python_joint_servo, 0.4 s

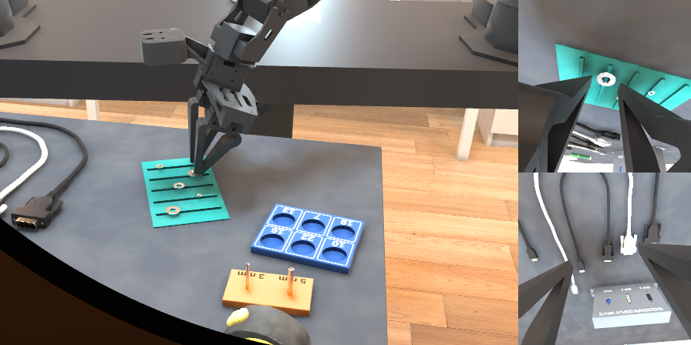R joints 17 18 84 1 79 17, 481 -338 181, -2 2 -100, 1 100 2, 66. L joints 52 57 48 11 54 -29, 429 -62 25, 10 -38 -92, 97 24 0, 27. Camera 1110 1 396, -87 2 -49, 0 100 3
right.servo_j([0.292, 0.316, 1.462, 0.026, 1.374, 0.292])
right.gripper.move(0.066)
left.servo_j([0.915, 1.003, 0.835, 0.193, 0.942, -0.499])
left.gripper.move(0.027)

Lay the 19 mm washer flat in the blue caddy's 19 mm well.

left.servo_j([0.917, 1.028, 0.805, 0.194, 0.946, -0.498])
